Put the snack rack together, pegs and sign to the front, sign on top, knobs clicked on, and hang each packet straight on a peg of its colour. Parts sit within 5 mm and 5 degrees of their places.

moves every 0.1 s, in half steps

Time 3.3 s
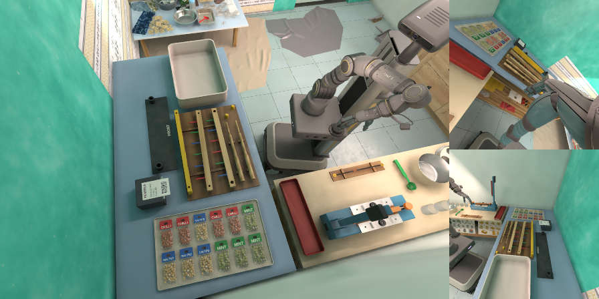C564 R634680367500600500400500506081t513490603i518589604m503590605e646665438

R498498503
R499494502
R499486502e500486500
R499470502e500470500
R498454503e499452502
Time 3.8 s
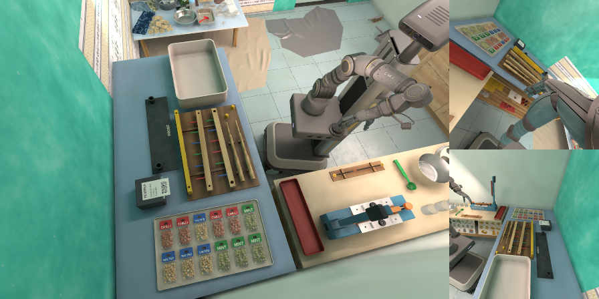C564 R634678367500600500400500506081t513490603i518589604m503590605e646664438

R498440503e499446497
R498430503e500446493
R499432502e502446494
R498436503e501444498
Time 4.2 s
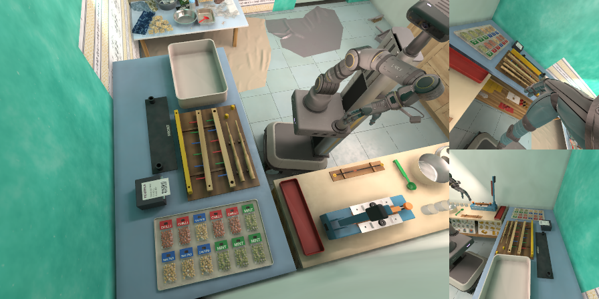C564 R634668367500600500400500506081t513490603i518589604m503590605e646655437

R498442503e500442500
R498444503e499442502
R499444502e500444500
R499442502e501444498
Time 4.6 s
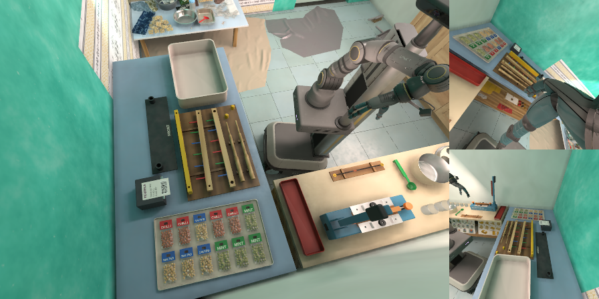C564 R634659367500600500400500506081t513490603i518589604m503590605e646646437

R498442503e500444500
R498444503e499444502
R496442502e500444500
R496444502e500444500
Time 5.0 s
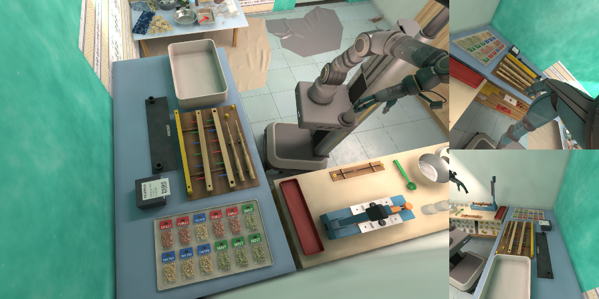C564 R634650367500600500400500506081t513490603i518589604m503590605e646637437

R498450503e499442504
R498464503e499448509
R498478503e500466507
hold
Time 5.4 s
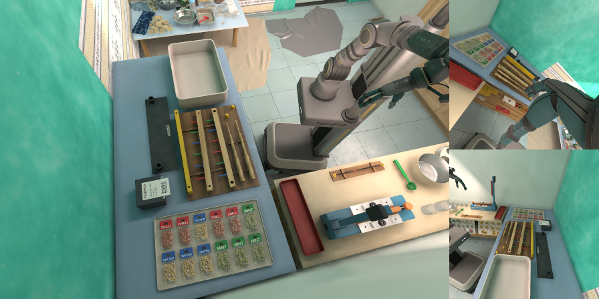C564 R634643367500600500400500506081t513490603i518589604m503590605e646629438

R499496502
hold
hold
hold
B503499501
